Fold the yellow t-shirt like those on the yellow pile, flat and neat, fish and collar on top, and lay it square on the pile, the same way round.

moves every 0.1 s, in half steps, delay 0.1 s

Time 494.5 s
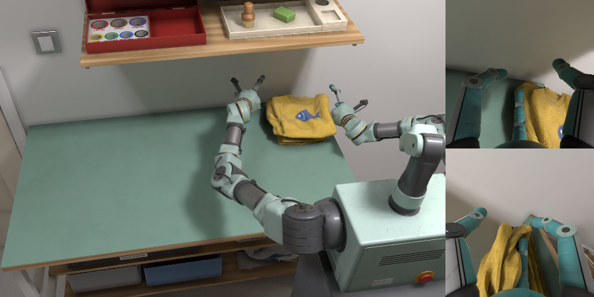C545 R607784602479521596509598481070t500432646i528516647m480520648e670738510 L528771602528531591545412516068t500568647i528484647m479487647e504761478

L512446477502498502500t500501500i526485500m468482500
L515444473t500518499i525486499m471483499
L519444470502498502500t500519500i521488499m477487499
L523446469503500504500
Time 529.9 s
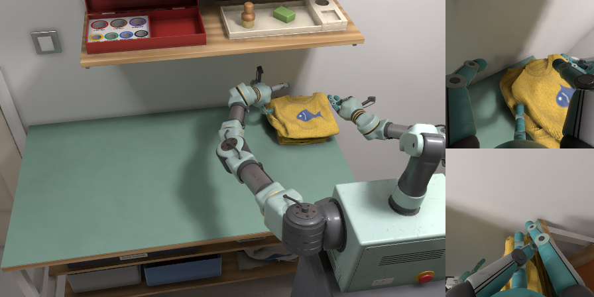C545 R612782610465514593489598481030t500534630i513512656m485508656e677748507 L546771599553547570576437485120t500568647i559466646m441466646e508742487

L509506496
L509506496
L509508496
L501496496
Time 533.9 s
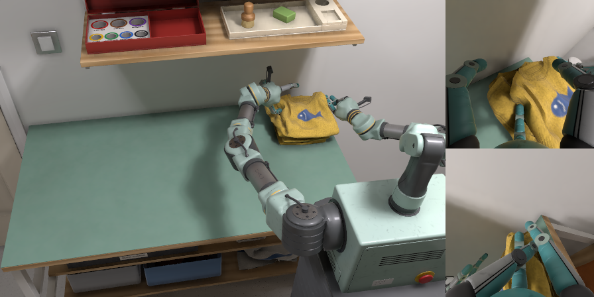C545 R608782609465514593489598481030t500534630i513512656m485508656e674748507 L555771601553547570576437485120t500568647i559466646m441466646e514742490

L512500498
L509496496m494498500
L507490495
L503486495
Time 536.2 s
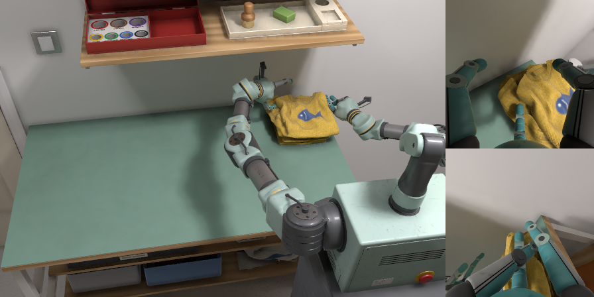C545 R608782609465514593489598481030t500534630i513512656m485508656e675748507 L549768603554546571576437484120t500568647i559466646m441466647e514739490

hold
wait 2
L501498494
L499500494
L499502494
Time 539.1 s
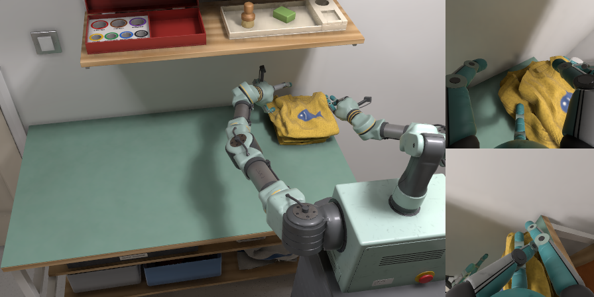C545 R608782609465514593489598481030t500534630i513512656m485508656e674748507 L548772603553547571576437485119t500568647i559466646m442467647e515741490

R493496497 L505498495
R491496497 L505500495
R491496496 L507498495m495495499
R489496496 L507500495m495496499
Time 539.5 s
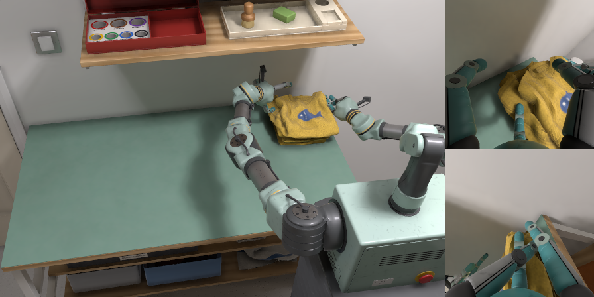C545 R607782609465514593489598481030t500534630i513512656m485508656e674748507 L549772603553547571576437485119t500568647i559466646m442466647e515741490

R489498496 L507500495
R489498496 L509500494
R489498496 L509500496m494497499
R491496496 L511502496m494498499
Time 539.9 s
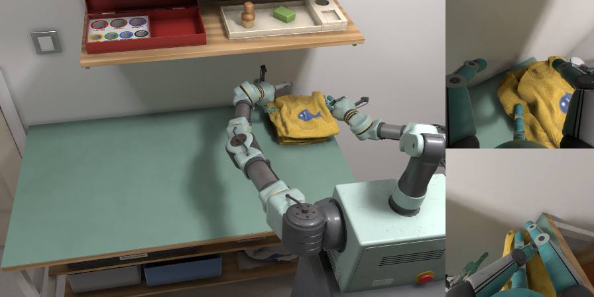C545 R605782609465514593489598481030t500534630i513512656m485508656e673748508 L549772603552548571577437486120t500568647i559466646m443464647e515741490

R489496496 L511502496m493498499
R491496497 L511502496m493499499
R489496496 L511502496
R491498497
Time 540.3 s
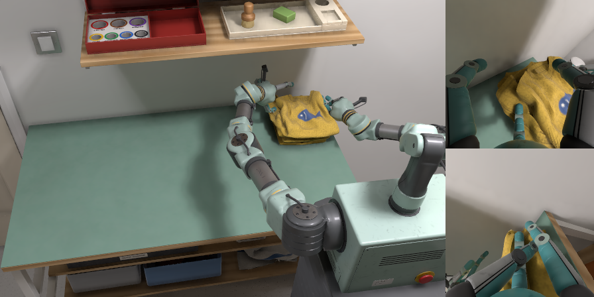C545 R603781608465514593489598481030t500534630i513512656m485508656e671748508 L550772603552548570577437485119t500568647i559466646m442465647e516741490

R491498496 L509500494502500498500
R491498497 L509500494m492499498
R491496496 L509502494
L509500494
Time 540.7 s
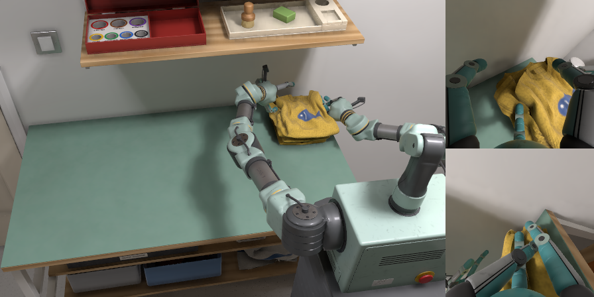C545 R601782608465514593489598481030t500534630i513512656m485508656e670748508 L551772603553547571576437485120t500568647i559466646m442466647e516741491

R495496497 Lm492498498
L507500495
hold
hold
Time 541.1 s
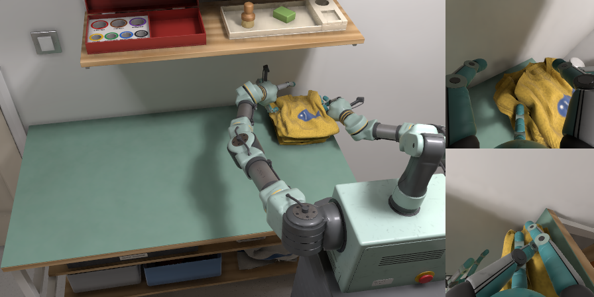C545 R601781608465514593489598481030t500534630i513512656m485508656e669748508 L552772603553547571576437485120t500568647i559466646m441466646e516741491

Rm500501499
hold
hold
Rm498501500 Lm493497499
hold
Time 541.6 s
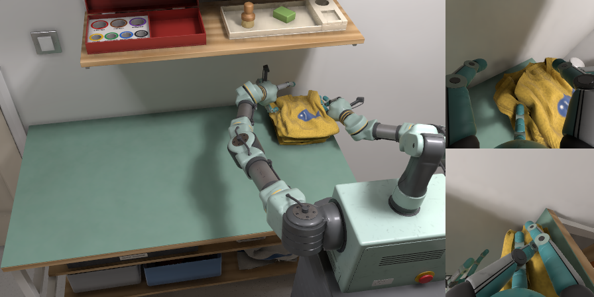C545 R601782608465514593489598481030t500534630i513512656m486508654e669748508 L552772603553547571576437485120t500568647i559466646m441466646e516741491

Rm499500501
R504496497m499501501 L505498493
R510496498 L505494493
R516494499 L503488493
R522494500 L503482493
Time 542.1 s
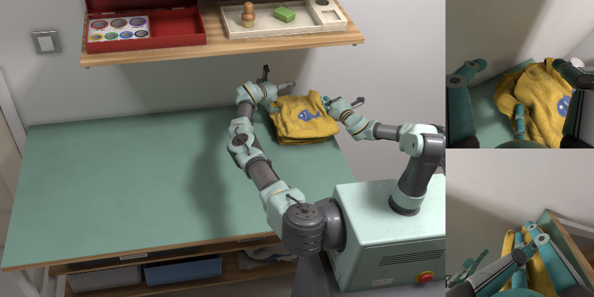C545 R601782608465514593489598481031t500534630i513512656m484508655e670748508 L552771603553547571576437485121t500568647i559466646m440465647e516741491

R524492500m500499500 L501476492
R526490499 L501472492m497499499
R526486499 L498470490m503501500
R526484497 L498470490m505502501
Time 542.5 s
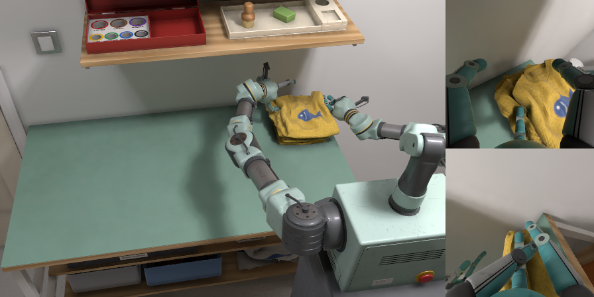C545 R606781609465514593489598481030t500534630i513512656m484508655e673748508 L552768603553547571576437485124t500568647i559466646m435464645e515740490

R524482496 L494470487500498498500m505502501
R519480494 L491470481497496496500
R516474489497496496500 L483470475497490492500
R514466485497494492500 L478470465494486489500m501500500
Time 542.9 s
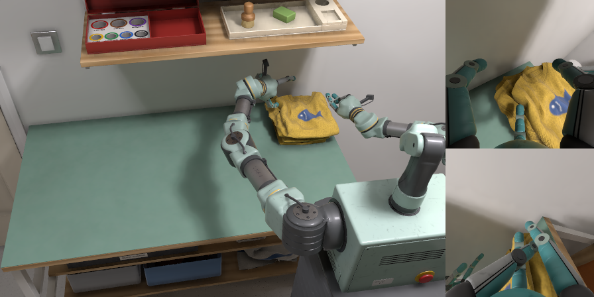C545 R609778608465514593489598481030t500534630i513512656m484508655e677746507 L551764601552547571575436487121t500568647i559466646m440466646e511738489

R515458479494490489500 L470472459493480483500
R512454476491486485500 L467474453490476479500
R513450471491484483500 L467476451492474477500
R513450469489482484500 L469480451491474475500
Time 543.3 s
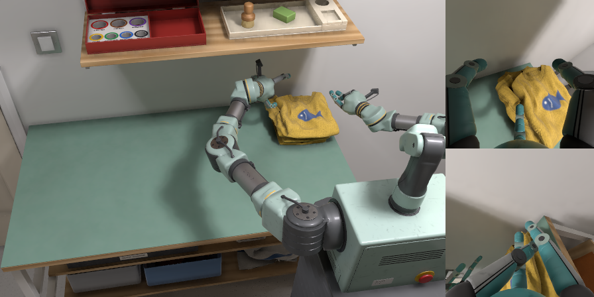C545 R612772605461520590497597477030t500534630i513512656m484508655e683737507 L545759595548545575570428499120t500568647i559466646m441466646e500737484

R510452468491482485500 L471484454491476475500
R511454470492482487500 L474488458492480477500
R507458468492484487500 L475490462494482479500
R505460471494486489500 L477492463494482481500
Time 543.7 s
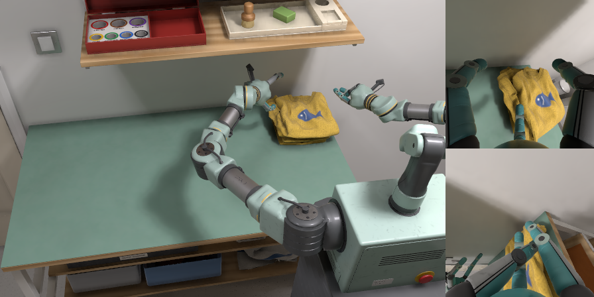C545 R613765600454528584508596472030t500534630i513512656m484508655e689723506 L540757588543543580558420511120t500568647i559466646m441466646e489737476

R503462469494486489500 L480494467497484482500
R501464471494486491500 L482494469497484482500
R501466473494486491500 L485496470497486484500
R502468475497488492500 L485496472497488484500
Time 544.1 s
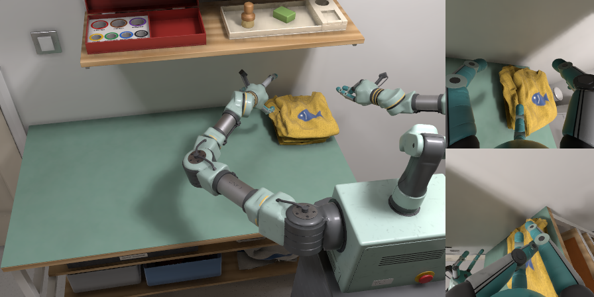C545 R614759595449534579516594470030t500534630i513512656m484508655e692712504 L536756583540540583548414519120t500568647i559466646m441466646e484739471

R502474475497488492500 L488496476498490488500
R500478480497490494500 L488496480498492490500
R501484486 L494496487499494492500
hold
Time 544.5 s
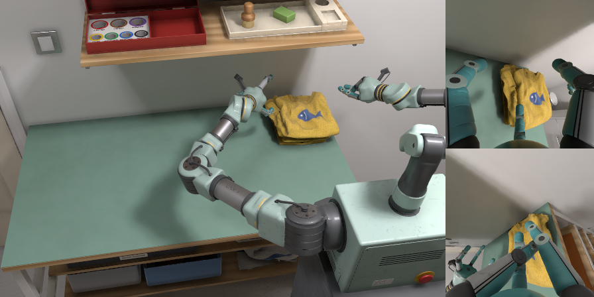C545 R614755592445538575522593469030t500534630i513512656m484508655e693704502 L534756579537538585540411522120t500568647i559466646m441466646e481742467

L499498496
hold
hold
R499496496
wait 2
L502498500
hold
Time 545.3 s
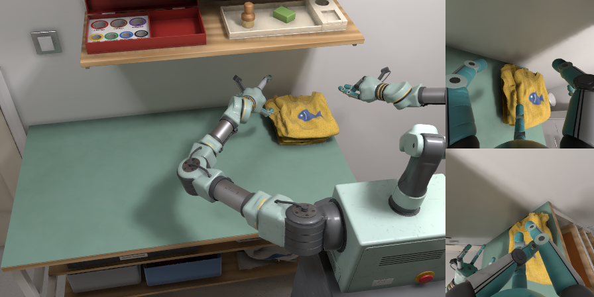C545 R614754591445538574522593469030t500534630i513512656m484508655e693703502 L533756579537538585538411523120t500568647i559466646m441466646e480742466

hold
hold
hold
Rt500491507i505502501m495503501
Rt500464522i522511502m479513502
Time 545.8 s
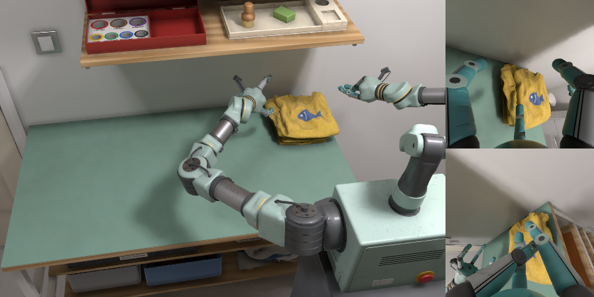C545 R614754591445538574522593469030t500534630i513512656m484508655e693703502 L533756579537538585539411523120t500568647i559466646m441466646e480742466

Rt500433526i537518499m460524498
Rt500410512i544522493m453528491
Rt500421496i538519490m465521490
Rt500450490i526513490m479513491
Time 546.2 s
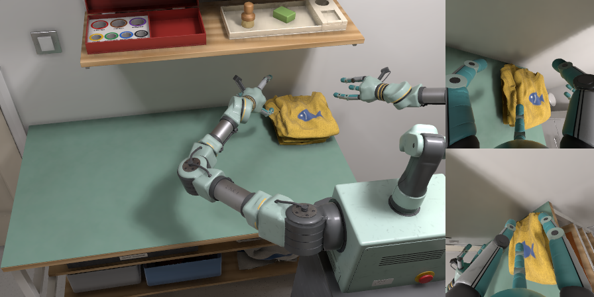C545 R614754591445538574522593469078t500470658i545528656m450528655e693703502 L533756579537538585539411523120t500568647i559466646m441466646e480742466

Rt500479492i514507494
Rt500491495
hold
R494498499
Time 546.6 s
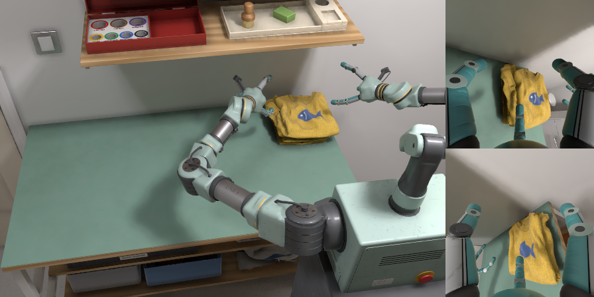C545 R614754591445538574522593469142t500420648i570541647m430541647e693703502 L533756579537538585539411523120t500568647i559466646m441466646e480742466

R486498501498500502500t500499500
R474498503494502503500t500501500
R466496504491502506500
R456496504489502506500
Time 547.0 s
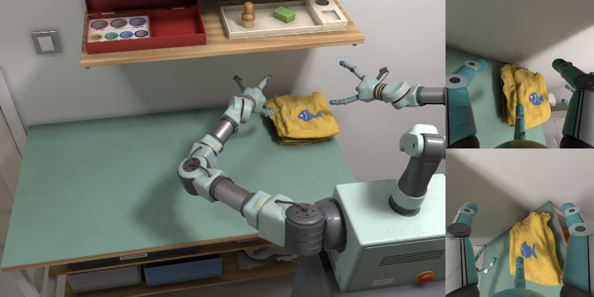C545 R612754591445538574521592468142t500417646i571541647m429541646e691703503 L533756579537538585539411523120t500568647i559466646m441466646e480742466

R452496507489502506500
R446498506487504508500
R443496508485504509500
R439498509484506511500
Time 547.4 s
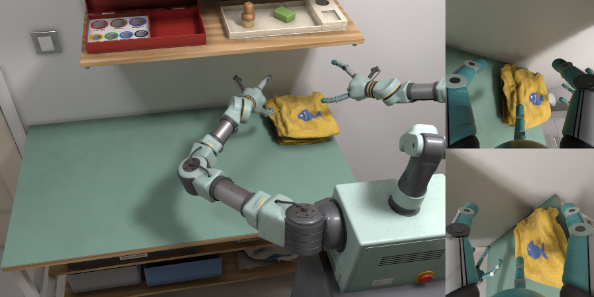C545 R604754593444541572517591461142t500418646i571541647m429541646e683700505 L533756579537538585539411523120t500568647i559466646m441466646e480742466

R435500512481506509500
R429506513480506512500
R424508516478506512500
R428514515480506512500
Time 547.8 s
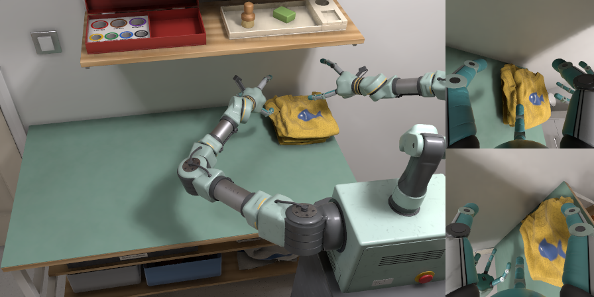C545 R592755595444545569510587451142t500418646i571541647m429541646e670698508 L533756579537538585539411523120t500568647i559466646m441466646e480742466

R437516511481506509500
R454520506489506506500
R469520499495504505500
R483524497498502502500
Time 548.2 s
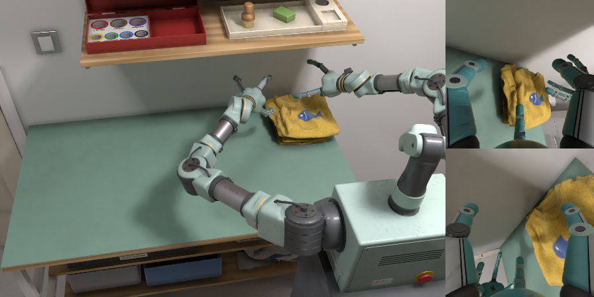C545 R580758598443549566503581441142t500418646i571541647m429541646e655697510 L533756579537538585538411523120t500568647i559466646m441466646e480742466

R491524496
R495522497
R497518496
R499512496
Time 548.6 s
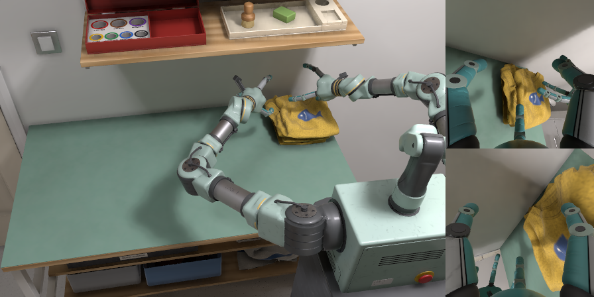C545 R578763598443549566501580441142t500418646i571541647m429541646e653702511 L533756579537538585538411523120t500568647i559466646m441466646e480742466

hold
hold
hold
hold
hold
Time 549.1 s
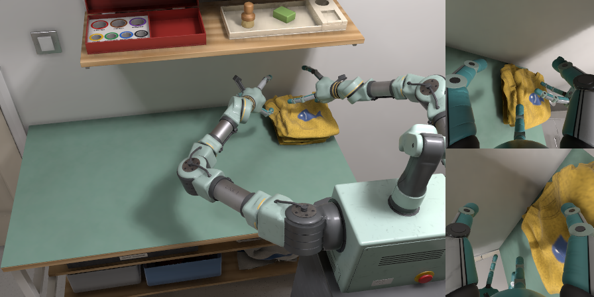C545 R577765598443549566502581441142t500418646i571541647m429541646e653703511 L533756579537538585538411523120t500568647i559466646m441466646e480742466

R504498497
R506498497
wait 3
R502498498
R502500498
R502502498
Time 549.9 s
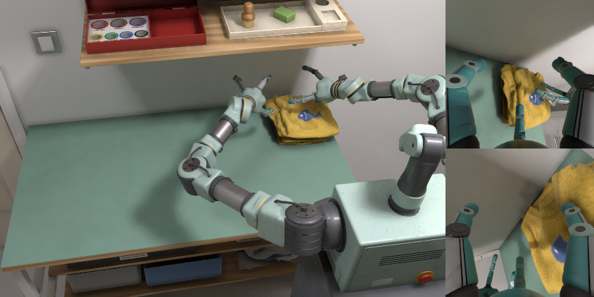C545 R578765598443549566501581441142t500418646i571541647m429541646e654703511 L533756579537538585538411523120t500568647i559466646m441466646e480742466

R504504497
R504504497
R504506497
R502506498
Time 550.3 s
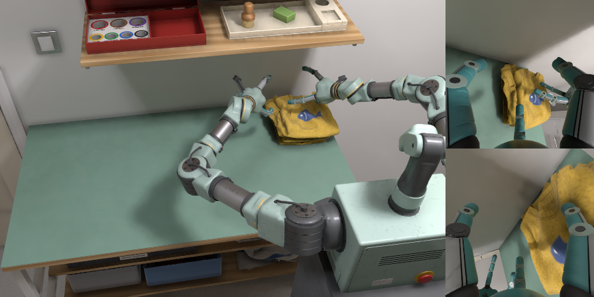C545 R578766598443549566501581441142t500418646i571541647m429541646e654704511 L533756579537538585538411523120t500568647i559466646m441466646e480742466

R501506496
R501506496
R501504496
R504504497
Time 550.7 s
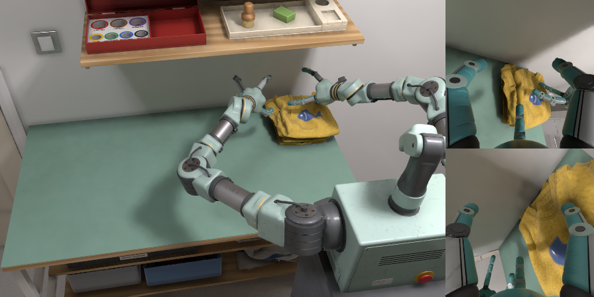C545 R578767598443549566501581441142t500418646i571541647m429541646e654706512 L533756579537538585538411523120t500568647i559466646m441466646e480742466

R504504497
R504504497
R502504498
R502504498
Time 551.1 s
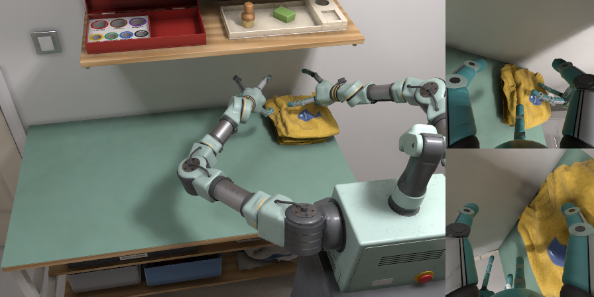C545 R578768598443549566502581441142t500418646i571541647m429541646e654707512 L533756579537538585538411523120t500568647i559466646m441466646e480742466

R501506496
R501506496
R504506497
R502506498
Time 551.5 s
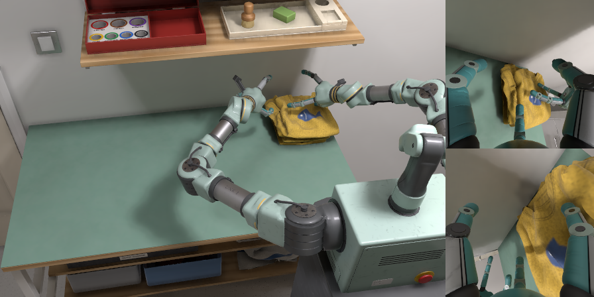C545 R577770598443549566502581441142t500418646i571541647m429541646e654708512 L533756579537538585538411523120t500568647i559466646m441466646e480742466

R502506498
R502506498
R502506498
R502506498
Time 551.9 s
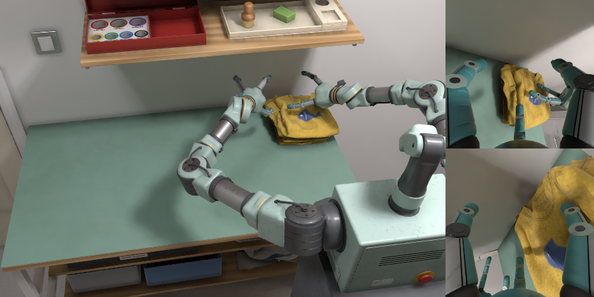C545 R578771598443550566502581441142t500418646i571540647m429541646e654709512 L533756579537538585538411523120t500568647i559466646m441466646e480742466

R502496498i500503499
hold
Ri501504499
Ri501504499
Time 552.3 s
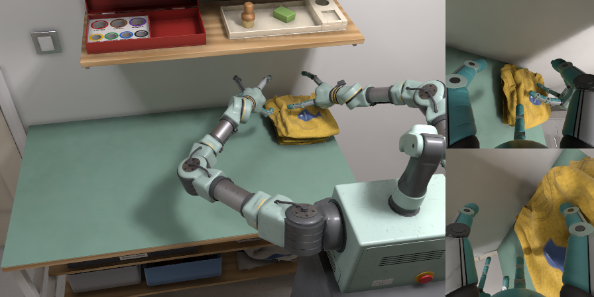C545 R578771597444550566502581441142t500419646i570539647m429541646e654709512 L533756579537538585538411523120t500568647i559466646m441466646e480742466

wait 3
R502500498i501504499
hold
R500500498
hold
R497502496
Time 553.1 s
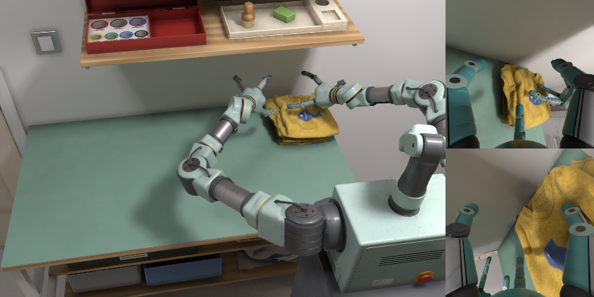C545 R578771598443550566502581441142t500419646i571541647m429541646e654709512 L533756579537538585538411523120t500568647i559466646m441466646e480742466

hold
R495502497
R495500497
R493500495
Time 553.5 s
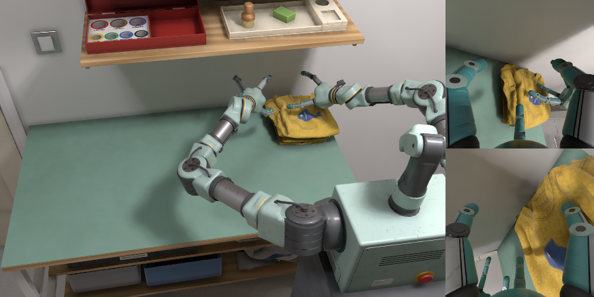C545 R577771598444550566502581441142t500419646i571540646m429541646e653709512 L533756579537538585538411523120t500568647i559466646m441466646e480742466

R493500495
R491500496i500504500
R491500496
R489500496
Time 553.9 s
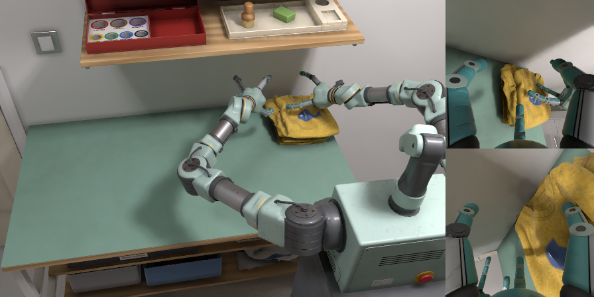C545 R576771597444550566502581441142t500419646i573541646m429541646e652709512 L533756579537538585538411523120t500568647i559466646m441466646e480742466

R489500496i498504500
R487500496i497504500
R487500496i496503500
R487500496
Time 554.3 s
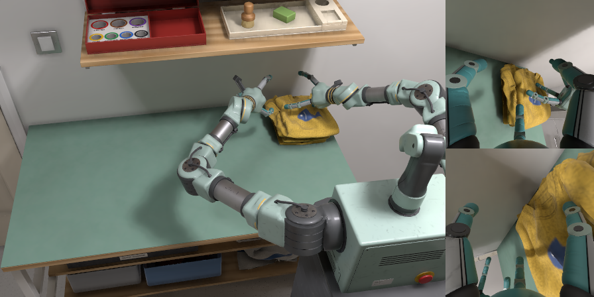C545 R574771597444550566502581441142t500418646i574541646m429541646e651709512 L533756579537538585538411523120t500568647i559466646m441466646e480742466

R487500496i496503500
R487500496
R487500494i496503501
R489500494i495503501
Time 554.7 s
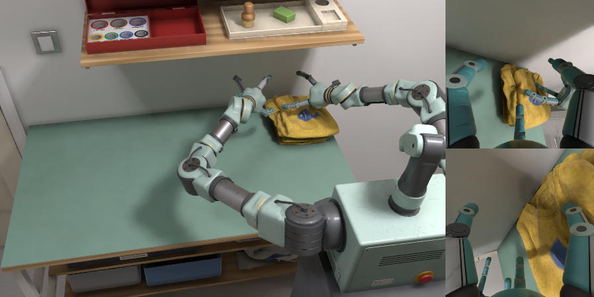C545 R573771598444550566502581441142t500418646i572542646m429541646e649709512 L533756579537538585538411523120t500568647i559466646m441466646e480742466

R491500496
R491500496i495503501
hold
R495500495
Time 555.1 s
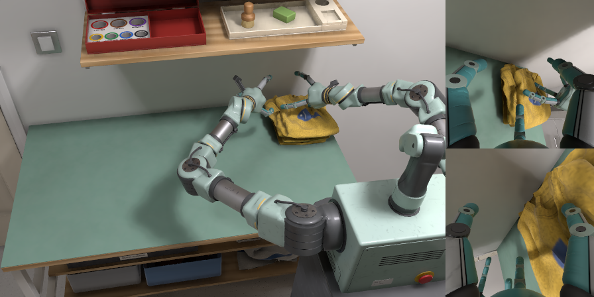C545 R571771597444550566502581441142t500418646i571542646m429541646e647709512 L533756579537538585538411523120t500568647i559466646m441466646e480742466

Ri497502501
hold
R497500496
hold
Ri498502500
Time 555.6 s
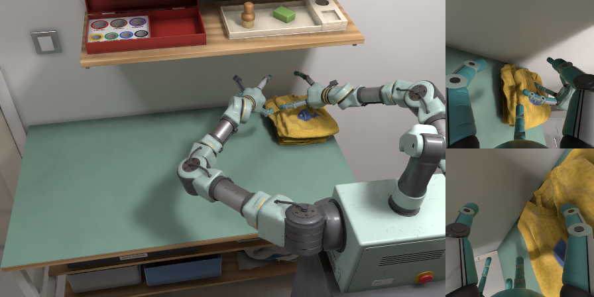C545 R571771597444550566502581441142t500418646i570541647m429541646e647709512 L533756579537538585538411523120t500568647i559466646m441466646e480742466

hold
R499496496
R499490496
R499484496i499502500
R499480496
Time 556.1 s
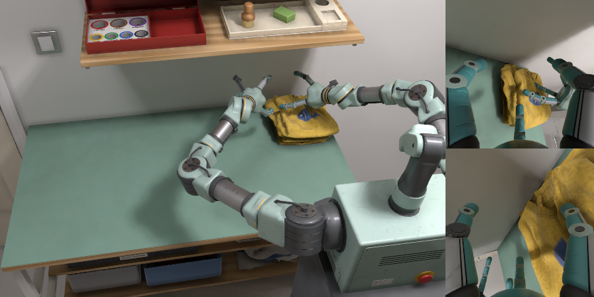C545 R570770597444550566502581441142t500418646i570542647m429541646e647709512 L533756579537538585538411523120t500568647i559466646m441466646e480742466

R502476498
R504474497i500499500
R506470497i501498500
R508468497
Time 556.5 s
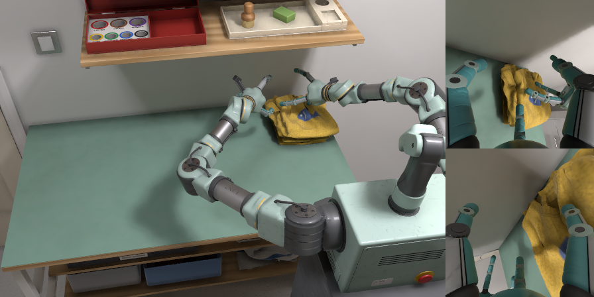C545 R570767597443549566502581441142t500418646i570542647m429541646e646706511 L533756579537538585538411523120t500568647i559466646m441466646e480742466

R518466497502498500500
R534466496504498497500
R560464495509496496500i501500500
R582464493513496494500
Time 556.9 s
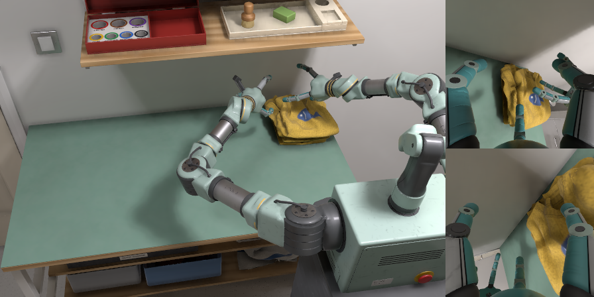C545 R573762597443549566503581442142t500418646i570541647m429541646e649702511 L533756579537538585538411523120t500568647i559466646m441466646e480742466

R596466491517494493500
R600470490517494493500
R593480487517494491500
R583486489517494491500
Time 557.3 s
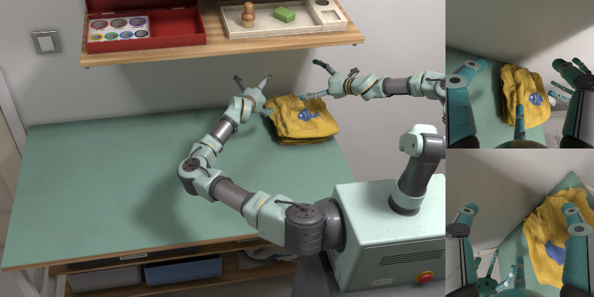C545 R589756596443545569508586450142t500418646i571541647m429541646e665699509 L533756579537538585538411523120t500568647i559466646m441466646e480742466

R573490487517494491500
R567494486515496491500
R560496485515496493500
R556496486513496494500
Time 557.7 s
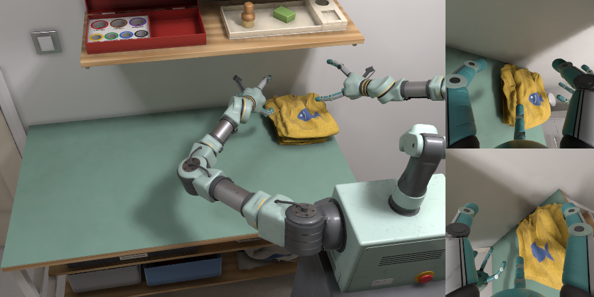C545 R602755594443542571514590459142t500418646i571541647m429541646e679700507 L533756579537538585538411523120t500568647i559466646m441466646e480742466

R550496487513496494500
R544496486511496492500
R536498487509498494500
R530498488509498494500
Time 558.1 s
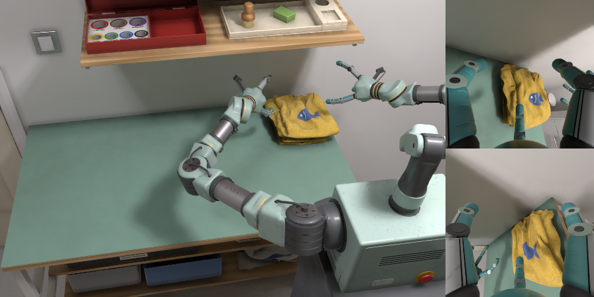C545 R610755592443539573519592466142t500418646i571541647m429541646e689703504 L533756579537538585539411523120t500568647i559466646m441466646e480742466

R521498492
hold
hold
hold
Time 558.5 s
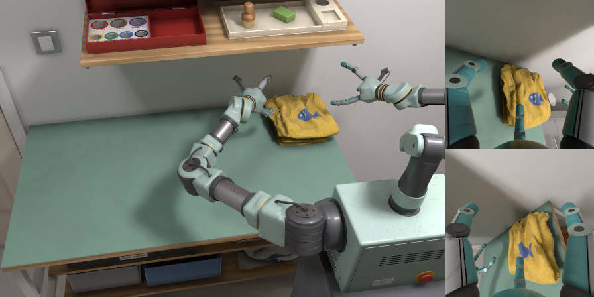C545 R613755591444538574521593469142t500418646i571541647m429541646e693704502 L533756579537538585539411523120t500568647i559466646m441466646e480742466

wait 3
R500496498
hold
hold
R496496501t500507500i494496500m507496500 L504498501t500494500i493504500m506504500
R492498503500500498500t500513500i489494500m511493500 L509498504498498498500t500489500i489506500m511506500
R487498508m511494500 L514498512495498497500t500490500i489506500m511506500
R486500511498500498500t500508500i491495499m510494500 L517498515495496497500t500493500i489506500m511506500
